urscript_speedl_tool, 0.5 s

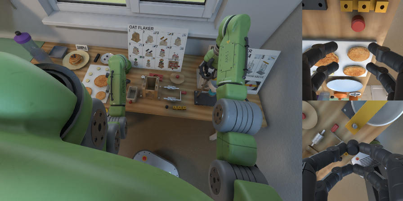R 284 534 428, 0 100 -1, 62 -1 -79, 13, tips 19 -14 146, 18 15 146, -18 6 142, -18 -6 142. L -252 710 469, -37 93 5, -13 0 -99, 46, tips 18 31 146, 18 -31 146, -18 -31 146, -18 31 146. Base. Head 27 62. Camera 1566, 0 88 47, 100 0 0

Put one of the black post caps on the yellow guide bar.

speedl(in_tool([0.027, 0.006, -0.007, 0.00, 0.00, 0.00]), a=5) # right
rq_move(255) # right
set_thumb([0.000, 0.000, 0.000]) # right
set_index([0.000, 0.000, 0.000]) # right
set_middle([0.000, 0.000, 0.000]) # right
set_ring([0.000, 0.000, 0.000]) # right
speedl(in_tool([0.000, 0.000, 0.000, 0.00, 0.00, 0.00]), a=5) # left
rq_move(163) # left
set_thumb([0.000, 0.000, 0.000]) # left
set_index([0.000, 0.000, 0.000]) # left
set_middle([0.000, 0.000, 0.000]) # left
set_ring([0.000, 0.000, 0.000]) # left
set_base([0.000, 0.000, 0.000])
set_head([0.00, 0.00])
